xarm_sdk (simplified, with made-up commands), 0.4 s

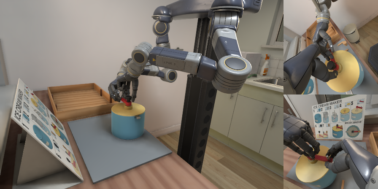R 423 -45 156, 0 77 -64, 100 1 0, 12, tips 16 30 125, 25 58 126, 7 57 126, -10 43 56, -22 42 51. L 416 32 186, 0 0 -100, -2 100 0, 41, tips 16 -19 124, 23 -75 126, 6 -75 125, -10 -41 64, -22 -40 58. Base. Camera 772 688 445, -51 -80 -31, -85 52 5
right.set_servo_cartesian([423.3, -45.1, 155.6, 179.8, -50.0, 90.5])
right.set_gripper_position(108)
right.move_thumb(16.3, 30.4, 124.6)
right.move_index(24.6, 57.8, 125.9)
right.move_middle(6.6, 57.4, 125.8)
right.move_ring(-10.0, 43.1, 55.7)
right.move_little(-21.9, 41.9, 50.8)
left.set_servo_cartesian([415.9, 32.2, 186.5, 180.0, -0.1, -179.1])
left.set_gripper_position(360)
left.move_thumb(15.9, -19.2, 124.2)
left.move_index(23.1, -74.9, 125.8)
left.move_middle(6.4, -74.9, 124.9)
left.move_ring(-9.8, -41.1, 64.1)
left.move_little(-21.8, -40.0, 57.9)
base.move(0.0, 0.0, 0.0)

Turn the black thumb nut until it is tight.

right.set_servo_cartesian([423.2, -44.2, 154.2, 179.8, -49.9, 90.6])
right.set_gripper_position(268)
right.move_thumb(14.9, 19.6, 124.6)
right.move_index(24.6, 71.2, 125.9)
right.move_middle(6.4, 70.9, 125.7)
right.move_ring(-10.0, 41.1, 59.7)
right.move_little(-21.9, 39.9, 54.8)
left.set_servo_cartesian([416.1, 32.3, 186.8, 179.9, -0.1, -179.1])
left.set_gripper_position(359)
left.move_thumb(15.7, -19.0, 124.2)
left.move_index(23.1, -74.8, 125.8)
left.move_middle(6.4, -74.7, 124.9)
left.move_ring(-9.8, -40.2, 65.5)
left.move_little(-21.5, -39.9, 58.2)
base.move(-0.1, -0.1, 0.0)
